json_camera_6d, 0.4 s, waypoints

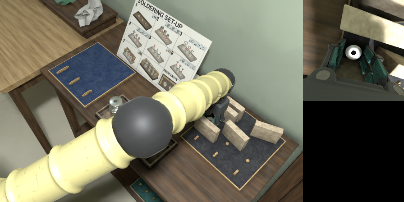R 231 76 1122, 0 61 79, 66 59 -46, 50. Camera 977, 0 -61 -79
{"arm": {"position": [0.231, 0.076, 1.122], "rotation": [0.747, -0.527, 0.405, 0.665, 0.592, -0.455], "gripper": 0.050}}

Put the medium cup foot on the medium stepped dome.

{"arm": {"position": [0.232, 0.075, 1.123], "rotation": [0.747, -0.527, 0.405, 0.665, 0.592, -0.455], "gripper": 0.045}}
